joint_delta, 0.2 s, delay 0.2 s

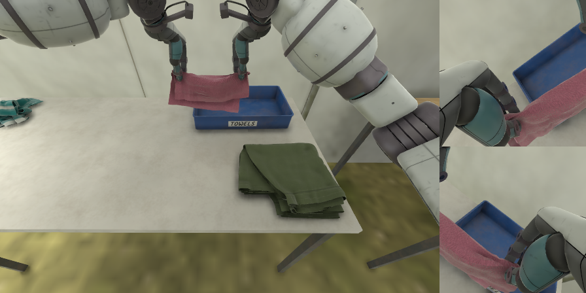R joints 104 28 -51 95 50 -97 42, 835 -71 282, -5 0 -100, 99 13 -5, 3, tips 21 47 152, 30 71 155, 5 71 154. L joints 135 42 -96 98 74 -72 55, 827 136 280, -6 0 -100, -100 7 6, 4, tips 23 -50 151, 29 -74 154, 5 -75 154. Torso joints 393. Base. Head 0 46. Camera 230 0 544, 70 0 -72, 0 -100 0

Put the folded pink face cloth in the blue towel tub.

R500500500500500500500497t503522492i499484494m501492496 L500501500501499500500496t501484494i500513496m500507497 B448564500 E500500
